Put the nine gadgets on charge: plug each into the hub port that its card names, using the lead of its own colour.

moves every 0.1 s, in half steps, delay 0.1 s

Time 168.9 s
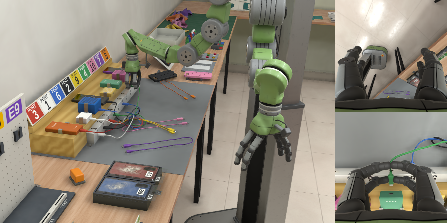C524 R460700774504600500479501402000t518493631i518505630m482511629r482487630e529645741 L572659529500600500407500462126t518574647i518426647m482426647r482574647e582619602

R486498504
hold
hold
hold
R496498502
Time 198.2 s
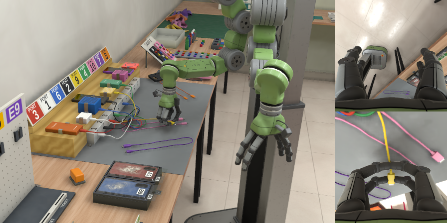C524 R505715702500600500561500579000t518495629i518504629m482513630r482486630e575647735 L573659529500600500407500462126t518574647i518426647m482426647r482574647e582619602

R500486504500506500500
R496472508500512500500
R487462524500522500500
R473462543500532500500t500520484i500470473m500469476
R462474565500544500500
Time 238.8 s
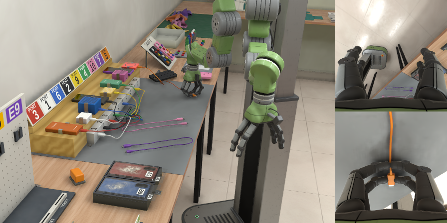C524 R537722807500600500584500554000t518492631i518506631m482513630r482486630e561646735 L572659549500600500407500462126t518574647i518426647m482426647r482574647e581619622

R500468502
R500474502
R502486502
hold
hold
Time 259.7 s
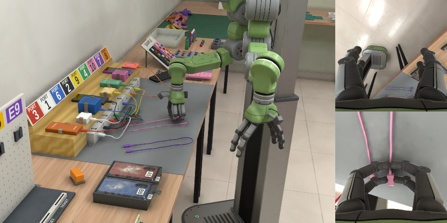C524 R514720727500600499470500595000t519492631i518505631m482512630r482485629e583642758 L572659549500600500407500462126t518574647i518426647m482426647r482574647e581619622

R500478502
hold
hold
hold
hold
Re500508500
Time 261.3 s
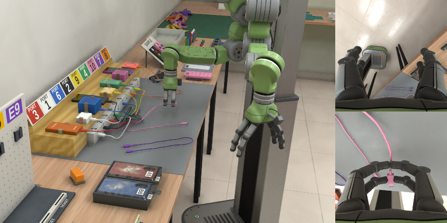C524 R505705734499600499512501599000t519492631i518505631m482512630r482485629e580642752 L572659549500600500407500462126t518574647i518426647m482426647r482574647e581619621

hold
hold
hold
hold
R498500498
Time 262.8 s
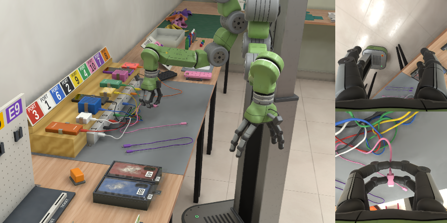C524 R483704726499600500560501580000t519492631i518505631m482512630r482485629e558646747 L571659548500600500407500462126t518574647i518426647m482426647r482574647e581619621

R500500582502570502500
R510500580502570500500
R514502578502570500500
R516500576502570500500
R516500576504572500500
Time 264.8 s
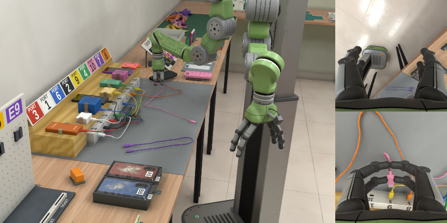C524 R493710811506600498493499400000t519492631i518505631m482512630r482485629e545649759 L572659549500600500407500462126t518574647i518426647m482426647r482574647e581619621

R435530550502516500500
R439524529
R452516513
R468510507
R484504502
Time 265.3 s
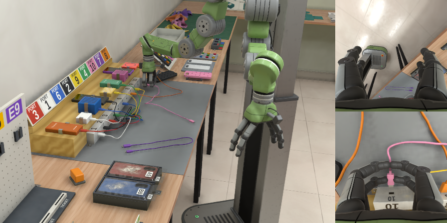C524 R479717824506600497478499402000t519492631i518505631m482512630r482485629e531645772 L571659549500600500407500462126t518574647i518426647m482426647r482574647e581619621

hold
hold
hold
hold
hold
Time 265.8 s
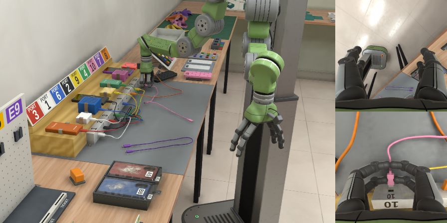C524 R477718824506600498478499402000t519492631i518504631m482512630r482485629e529644773 L572659549500600500407500462126t518574647i518426647m482426647r482574647e581619621

hold
hold
Rr500530478
hold
hold
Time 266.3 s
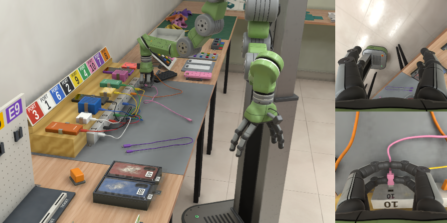C524 R477718824506600498478499402000t519492631i518504631m482512630r482485629e529645773 L571659549500600500407500462126t518574647i518426647m482426647r482574647e581619621

hold
hold
hold
hold
hold
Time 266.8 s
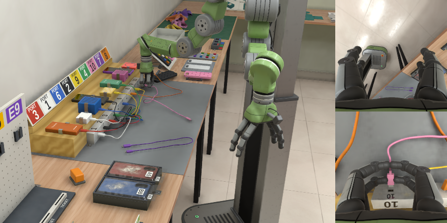C524 R477718824506600498478499402000t519492631i518504631m482512630r482485629e529645773 L571659549500600500407500462126t518574647i518426647m482426647r482574647e581619621

hold
hold
hold
hold
hold
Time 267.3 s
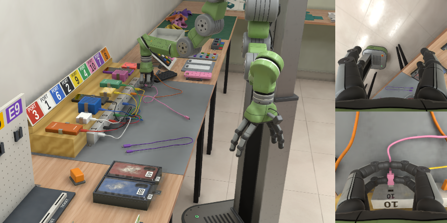C524 R477718824506600498478499402000t519492631i518504631m482512630r482485629e529645773 L571659549500600500407500462126t518574647i518426647m482426647r482574647e581619621

hold
hold
hold
hold
hold
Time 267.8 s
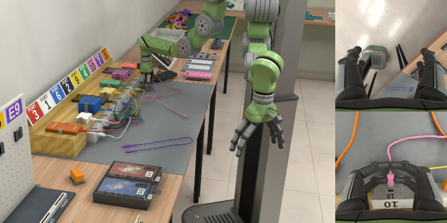C524 R477718824506600498478499402000t519492631i518504631m482512630r482485629e529645773 L571659549500600500407500462126t518574647i518426647m482426647r482574647e581619621

hold
hold
hold
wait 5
R500498502
R498496504
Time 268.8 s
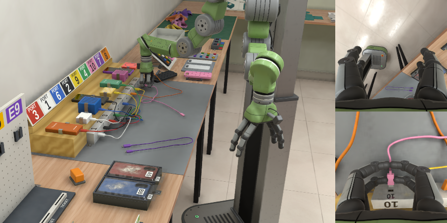C524 R477718824506600498478499402000t519492631i518504631m482512630r482485629e529645773 L571659549500600500407500462126t518574647i518426647m482426647r482574647e581619621

R496496504
R496498502
R494500500
R492500502
R492498502
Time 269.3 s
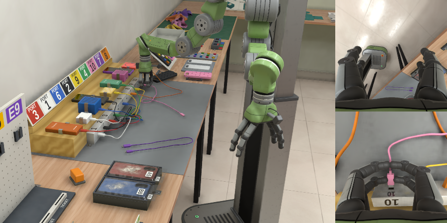C524 R475718825506600498478499402000t519492631i518504631m482512630r482485629e527644774 L571659549500600500407500462126t518574647i518426647m482426647r482574647e581619621

R492498502
R492498502
R488498502
R484498504
R480498506
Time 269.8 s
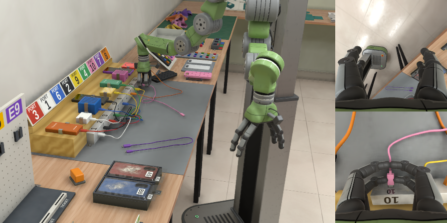C524 R473718825506600498478499402000t519492631i518504631m482512630r482485629e526643775 L572659549500600500407500462126t518574647i518426647m482426647r482574647e581619621

R478498507
R476496509
R478494509500498500500
R486496506
R492496504
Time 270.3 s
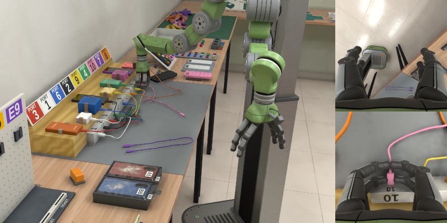C524 R472718825506600497479499402000t519492631i518504631m482512630r482485629e524641777 L572659549500600500407500462126t518574647i518426647m482426647r482574647e581619621

R498496502
hold
hold
hold
hold
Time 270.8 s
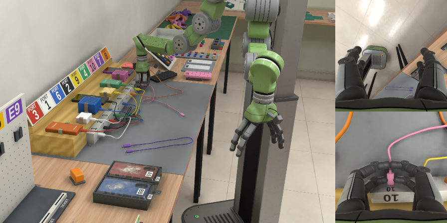C524 R472718825506600498479499402000t519492631i518504631m482512630r482485629e524642776 L572659549500600500407500462126t518574647i518426647m482426647r482574647e581619621

Rt500519483i500473474m500473479r500528480
Rt500507492i500488488m500486490r500516491
Rt500493498i500509497m500502498r500500499
Rt499487500i500517500m500509501r500494501
Rt499485501i500519501m500511501r500493501
Rt500491501i500513502m500510501r500493501
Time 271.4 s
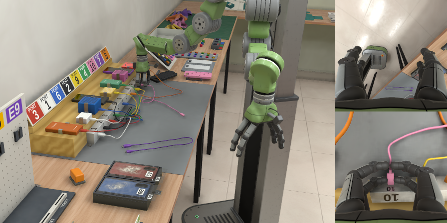C524 R471718825506600498479499402007t519487629i518510628m482514629r482483630e524642776 L572659549500600500407500462126t518574647i518426647m482426647r482574647e581619621

Rt500498501i500504501m500504501r500497501
Rt500501500m500500501r500500501
R506492500m500498500r500501500
R508482500
R514470500
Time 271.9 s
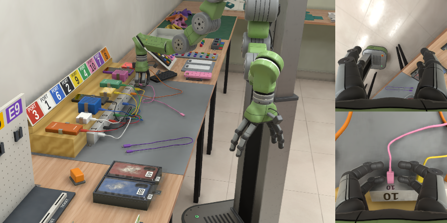C524 R471717825506600498479499402026t518479631i518521631m482522631r482478631e524641776 L571659549500600500407500462126t518574647i518426647m482426647r482574647e581619621

R522460497
R536452495
R552446491
R562446489
R568454486
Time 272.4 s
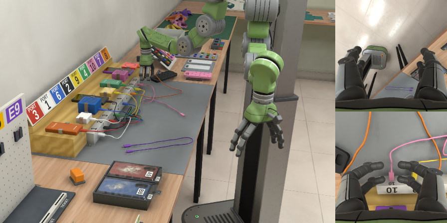C524 R478707824505600498479499402026t518479630i518521631m482521631r482479631e531644772 L571659549500600500407500462126t518574647i518426647m482426647r482574647e581619621

R564464487
R556476487
R542484491
R532490493
R520496498
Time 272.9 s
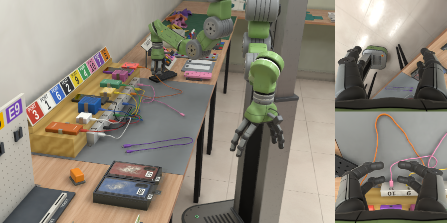C524 R493698821505600498479499402026t518479630i518521631m482521631r482479631e540645765 L572659549500600500407500462126t518574647i518426647m482426647r482574647e581619621

R510500498
hold
hold
hold
B500503500
B499514500
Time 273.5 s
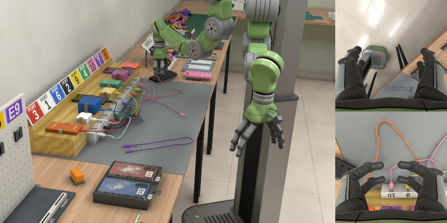C524 R495697820506600498479499402026t518479630i518521631m482521631r482479631e542646764 L572659549500600500407500462126t518574647i518426647m482426647r482574647e581619621

B498528500
R504494494 B498541500
B498550500
B497555500
B497553500
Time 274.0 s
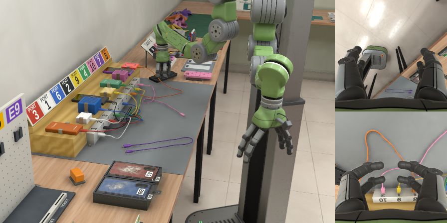C524 R500698807506600497479499402026t518479630i518521631m482521631r482479631e547645750 L576658535500600500407500462126t518574647i518426647m482426647r482574647e586620606

B497546500
B498533500
B499519500
hold
hold
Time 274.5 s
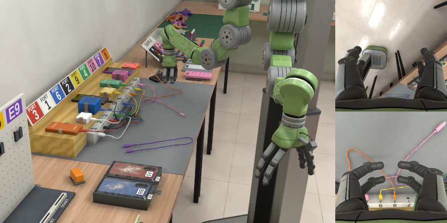C524 R508697785506600498479500402026t518479630i518521631m482521631r482479631e554645731 L584660513500600501407500462126t518574647i518426647m482426647r482574647e593619588

hold
hold
hold
hold
hold
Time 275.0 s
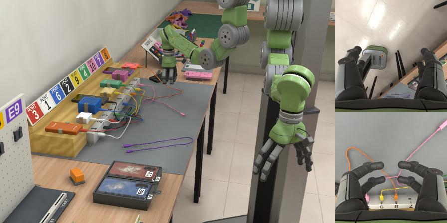C524 R507698787506600498479499402026t518479630i518521631m482521631r482479631e554645730 L583659515500600500407500462126t518574647i518426647m482426647r482574647e593619587

hold
hold
R490510494t500501500i500498500m500498500r500502500
R480516482500498500500i500496499m500497499r500503499
R471522471500486500500t500506498i500490496m500491496r500510496
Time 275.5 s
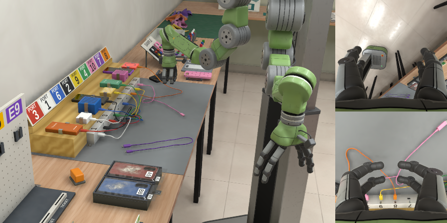C524 R507698786506600498479499402026t518479630i518521631m482521631r482479631e554646730 L584659515500600500407500462126t518574647i518426647m482426647r482574647e593619587

R467524463500470502500t500501499i500498499m500498499r500502499
R469526455500452502500t500505498i500493497m500493497r500507497
R475526451500438502500t500498501i500504502m500504502r500496502
R485522450500430502500i500504502
R497516452500428502500
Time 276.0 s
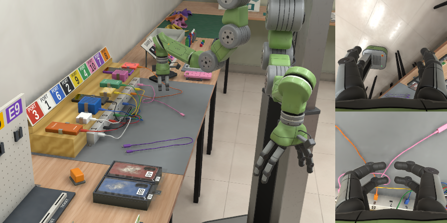C524 R499704776506600500511499401014t518483629i518514628m482514628r482486628e553647726 L584659514500600500407500462126t518574647i518426647m482426647r482574647e593619587

R507508454498428504500t500499501
R517504456498430504500m500501501
R525498461498430502500
R529496465498428502500
R531494469496428502500
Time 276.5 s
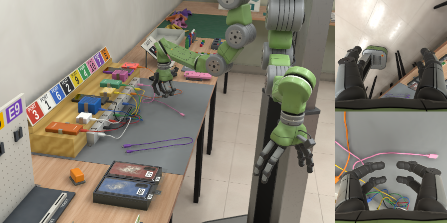C524 R500707764503600503568500427022t518481631i518519631m482519631r482481630e561649718 L584659514500600500407500462126t518574647i518426647m482426647r482574647e593619587

R535492473496428502500
R537492475498428502500
R537494473498428500500
R537496471498430500500
R539500471496430500500
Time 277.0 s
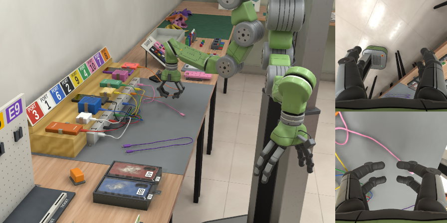C524 R509705756500600502599500484022t518481631i518519631m482519631r482481630e572647711 L584659514500600500407500462126t518574647i518426647m482426647r482574647e593619587

R541510471496432500500
R539518471498436500500
R531528477500444500500
R522534483500456500500
R512534492500472500500
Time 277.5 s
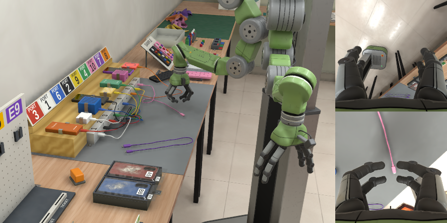C524 R518708748500600500591500541022t518481631i518519631m482519631r482481630e581645704 L584659514500600500407500462126t518574647i518426647m482426647r482574647e593619587

R506530498500486500500
R502518500
hold
hold
hold
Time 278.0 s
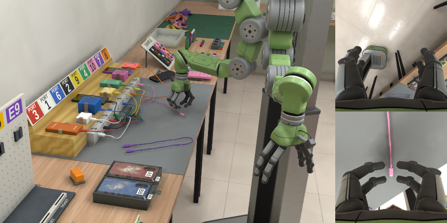C524 R520714747500600500585500553022t518481631i518519631m482519631r482481630e583646703 L584659514500600500407500462126t518574647i518426647m482426647r482574647e593619587

R502512500
R502526500
R502534500
R500532502498500500500
R500528502
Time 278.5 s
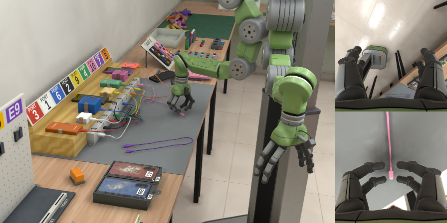C524 R520719746500600500585500553022t518481631i518519631m482519631r482481630e583647703 L584659514500600500407500462126t518574647i518426647m482426647r482574647e593619587

R500522502500500500500
R502514500
R502508502
hold
hold
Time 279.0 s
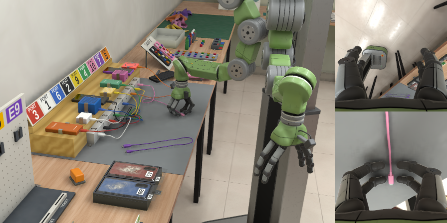C524 R520723747500600500585500553022t518481631i518519631m482519631r482481630e582648703 L584659514500600500407500462126t518574647i518426647m482426647r482574647e593619587

R500500500t500503500i500497500m500497500r500502500
Rt500506500i500495500m500495500r500504500
Rm500495500
Rt500504500i500495500m500495500r500504500
Rt500503500i500495500m500495500r500504500
Ri500495500m500495500r500504500
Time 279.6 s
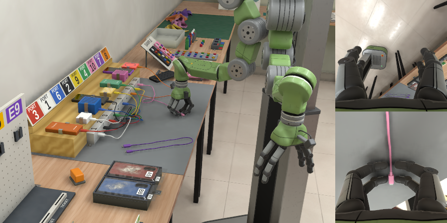C524 R520723746500600500585500553011t518487631i518514631m482514631r482485630e582648703 L584659514500600500407500462126t518574647i518426647m482426647r482574647e593619587

Rt500503500i500495500m500499500r500500501
Rt500504500i500495500r500499500
Rt500504500i500495500m500500499
Rt500504500i500495500
Rt500504500i500495500
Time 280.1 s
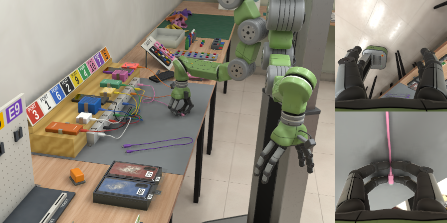C524 R520723746500600500585500553000t518491631i518507631m482512631r482485631e582648703 L584659514500600500407500462126t518574647i518426647m482426647r482574647e593619587

Rt500505499i500494499
Rt500504496i500492495m500494497r500507497
Rt500513490i500480485m500481488r500519488
Rt500520483i500471474m500472479r500529479
Rt500521482i500469471m500470475r500530476
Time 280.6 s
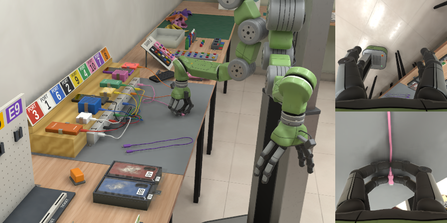C524 R520723746500600500585500553000t518493631i518505631m482511630r482487630e582648703 L584659514500600500407500462126t518574647i518426647m482426647r482574647e593619587

Ri500470472m500471476r500530477
R500492502m500470476
R500482502
R502472502
R502466502
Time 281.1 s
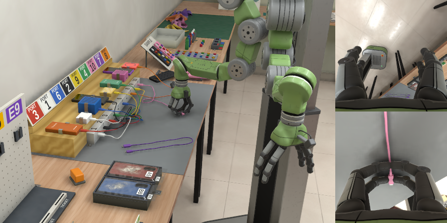C524 R520722747500600500585500553000t518494630i518504630m482511630r482487630e582647703 L584659514500600500407500462126t518574647i518426647m482426647r482574647e593619587

R500468502m500470475
R500474502
R500486502
hold
hold
